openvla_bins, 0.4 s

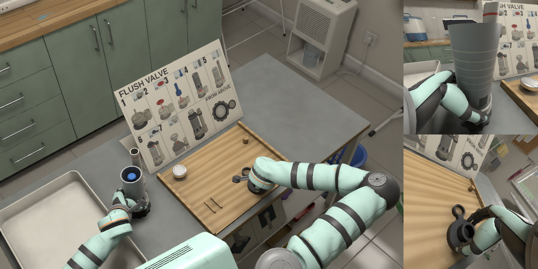R 179 147 1328, 0 66 75, 21 -73 65, 51, tips 12 7 105, 20 71 105, 6 71 105. L -198 196 1269, 48 12 87, 71 53 -47, 63, tips 13 -2 105, 17 -77 105, 3 -77 105. Base. Camera 1129, 0 -66 -75

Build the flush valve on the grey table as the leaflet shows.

128 128 128 128 128 128 118 128 135 128 128 122 128 128 122 128 128 128 128 128 128 128 150 128 128 128 128 128 128 128 128 128 128 128 128
